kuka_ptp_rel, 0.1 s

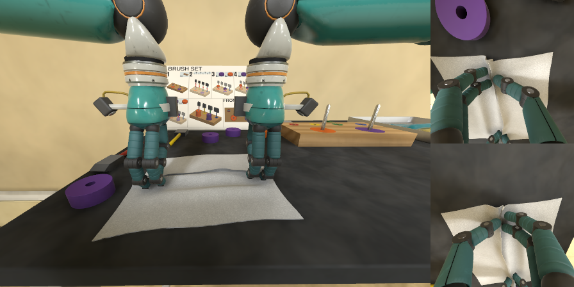R joints 97 50 -70 113 85 -89 -97, 429 -76 16, -1 0 -100, -100 -2 1, 2, tips 0 -11 143, 12 11 145, -12 6 145. L joints 98 56 -73 116 -93 87 82, 425 104 16, -2 1 -100, 100 -1 -2, 4, tips 0 -7 141, 12 -32 146, -12 -25 145. Torso joints 406. Base. Head 0 20. Camera 191 0 155, 94 0 -34, 0 -100 0

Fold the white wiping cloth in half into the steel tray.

R: PTP_REL {A1 0.14, A2 -0.14, A3 0.05, A4 -0.23, A5 0.11, A6 -0.09, A7 -0.07}
R: GRIP(0.2)
R: SET_thumb({thumb_x 0.0, thumb_y 1.0, thumb_z 0.0})
L: PTP_REL {A1 0.11, A2 0.02, A3 0.09, A4 -0.12, A5 0.15, A6 0.09, A7 -0.11}
L: GRIP(0.0)
L: SET_index({index_x 0.0, index_y 1.0, index_z 0.0})
